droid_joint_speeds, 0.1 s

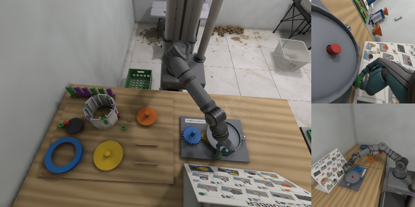R joints 20 55 59 75 -46 33 -32, 627 199 895, 30 -15 -94, 44 90 0, 1, tips 1 30 101, 16 51 103, 5 38 53. Torso joints 479. Base. Camera 830 -87 1621, -53 -4 -85, -8 100 0

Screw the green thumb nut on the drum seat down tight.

[-0.03, -0.01, -0.03, -0.02, 0.02, 0.01, 0.02, 1.00, 0.000, 0.000, 0.000, 0.000, 0.000, 0.000, 0.000, 0.000, 0.000, 0.000, 0.000, 0.000, 0.00]
